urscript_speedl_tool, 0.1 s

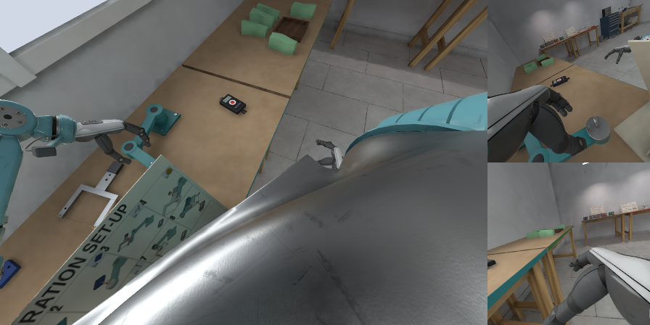R 284 576 334, -63 58 51, 56 -11 82, 96, tips 15 -12 123, 21 106 124, 4 106 125. L -319 417 248, 31 93 -20, -55 1 -84, 56, tips 15 -12 124, 21 -82 126, 4 -82 125. Base. Head -36 63. Camera 585, 0 89 45, 100 0 0

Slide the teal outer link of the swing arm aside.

speedl(in_tool([0.000, 0.000, 0.000, 0.00, 0.00, 0.00]), a=5) # right
rq_move(0) # right
set_thumb([0.000, 0.000, 0.000]) # right
set_index([0.000, 0.000, 0.000]) # right
set_middle([0.000, 0.000, 0.000]) # right
speedl(in_tool([-0.039, -0.003, 0.100, -0.02, -0.03, 0.05]), a=5) # left
rq_move(106) # left
set_thumb([0.000, 0.000, 0.000]) # left
set_index([0.000, 0.000, 0.000]) # left
set_middle([0.000, 0.000, 0.000]) # left
set_base([0.000, 0.000, 0.00])
set_head([0.00, 0.00])
